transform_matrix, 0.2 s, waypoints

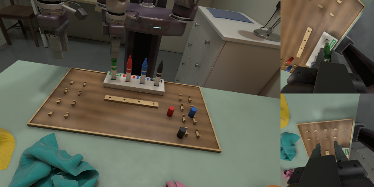R 478 -243 190, 1 -1 -100, -99 -13 0, 45. L 376 -84 160, 1 -3 -100, -92 -39 0, 22. Base. Camera 941 51 465, -75 -1 -66, -12 99 12
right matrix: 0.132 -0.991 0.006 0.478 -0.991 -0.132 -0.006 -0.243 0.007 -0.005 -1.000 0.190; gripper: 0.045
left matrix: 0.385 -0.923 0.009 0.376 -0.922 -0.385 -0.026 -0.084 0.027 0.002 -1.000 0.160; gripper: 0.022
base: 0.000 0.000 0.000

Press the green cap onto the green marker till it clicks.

right matrix: 0.123 -0.992 0.002 0.478 -0.992 -0.123 -0.005 -0.243 0.005 -0.001 -1.000 0.190
left matrix: 0.385 -0.923 0.002 0.375 -0.923 -0.385 -0.001 -0.084 0.001 -0.002 -1.000 0.145; gripper: 0.012
base: 0.001 -0.001 0.001
